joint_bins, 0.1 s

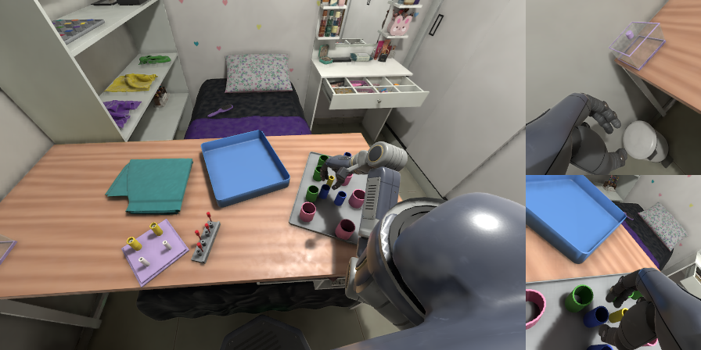R joints 70 23 -24 99 36 -92 -35, 411 -451 104, 0 3 -100, 100 1 0, 32, tips 15 23 124, 24 70 126, 7 70 125, -10 40 66, -22 39 59. L joints 85 26 -44 118 10 -100 19, 342 494 166, 0 0 -100, -61 -80 0, 29, tips 14 -25 124, 24 -69 125, 6 -69 125, -10 -40 66, -21 -39 60. Torso joints 656. Base. Head -26 49. Camera 102 -35 665, 59 -29 -75, -44 -90 0

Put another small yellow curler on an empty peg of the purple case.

133 134 131 119 129 131 127 86 128 128 128 128 128 128 128 128 128 128 128 128 128 128 128 128 129 128 128 128 128 128 77 128 128 128 128 128 128 128 128 128 128 128 128 128 128 128 127 128 128 128 128 128
